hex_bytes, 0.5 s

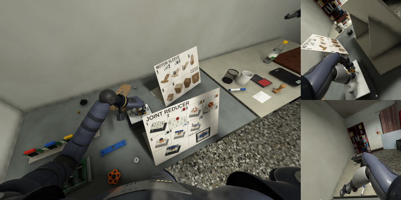R 441 71 372, 0 40 91, 94 -31 14, 96, tips 15 -12 123, 21 106 124, 4 106 125, -13 107 122, -28 104 102. L -63 540 327, 8 100 2, -90 8 -42, 5, tips 15 -37 124, 24 -58 125, 6 -56 125, -10 -43 56, -22 -42 51. Base. Camera 654, 0 79 62, 100 0 0

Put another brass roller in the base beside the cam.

8008008008008008000008008008008008008008008008008008008008008008007FA7C08CC7CC809824FFF7F47FE7F8800800800800800800800800800800800800800800800
